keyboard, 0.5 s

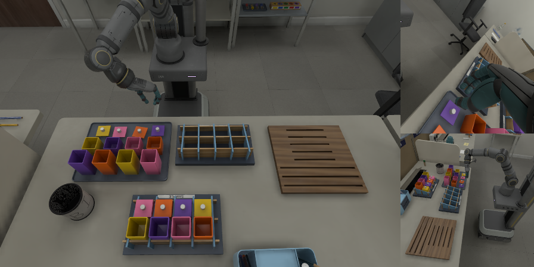R -182 562 513, 0 100 0, 100 0 1, 17, tips 13 25 105, 20 54 105, 5 54 105. Base. Camera 694, -1 83 55, 100 1 0

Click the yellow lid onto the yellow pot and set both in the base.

> d1 B -11 -29 0.0
